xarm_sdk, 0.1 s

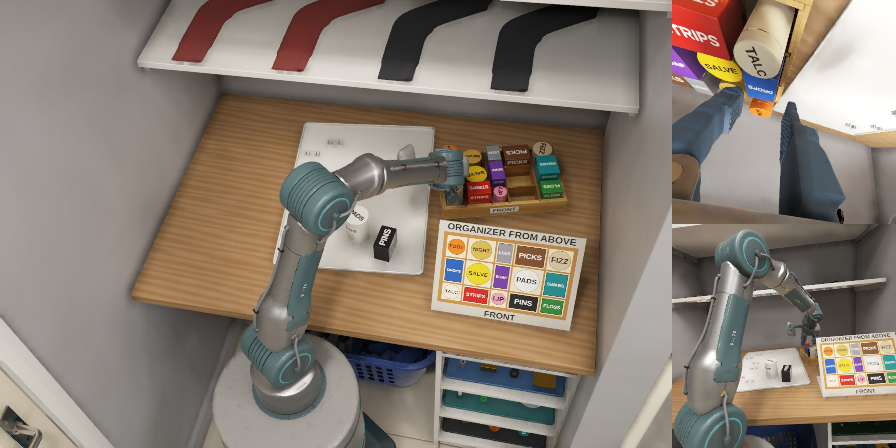R 600 -224 111, 64 20 -74, -28 96 1, 49. Base. Camera -626 -467 1526, 56 25 -79, 29 -95 -9
arm.set_servo_cartesian([600.5, -224.3, 111.2, 179.3, 42.4, -164.0])
arm.set_gripper_position(466)
base.move(0.0, 0.0, 0.0)

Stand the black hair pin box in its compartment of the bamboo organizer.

arm.set_servo_cartesian([577.7, -212.2, 115.7, 180.1, 32.2, -166.0])
base.move(0.2, 0.0, 0.0)
